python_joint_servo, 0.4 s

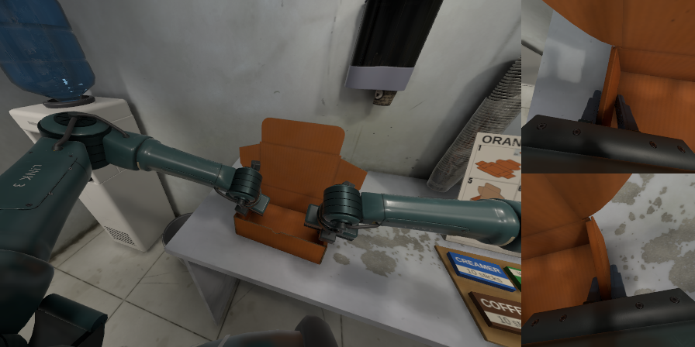R joints 87 28 -99 114 -122 85 -82, 455 -72 22, 43 -5 -90, -14 -99 -1, 10. L joints 100 37 -114 117 -123 77 -103, 486 158 31, 51 16 -85, -12 -96 -25, 27. Torso joints 244. Base. Head 15 35. Camera 112 22 439, 79 21 -58, 26 -97 0
right.servo_j([1.525, 0.487, -1.721, 1.998, -2.125, 1.475, -1.428])
right.gripper.move(0.010)
left.servo_j([1.749, 0.638, -1.987, 2.042, -2.153, 1.341, -1.795])
left.gripper.move(0.027)
torso.move(0.244)
base.move(0.000, 0.000, 0.000)
head.move(0.259, 0.617)

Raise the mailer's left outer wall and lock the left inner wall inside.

right.servo_j([1.508, 0.483, -1.749, 1.996, -2.174, 1.464, -1.412])
right.gripper.move(0.009)
left.servo_j([1.748, 0.634, -1.989, 2.027, -2.149, 1.345, -1.802])
left.gripper.move(0.022)
torso.move(0.243)
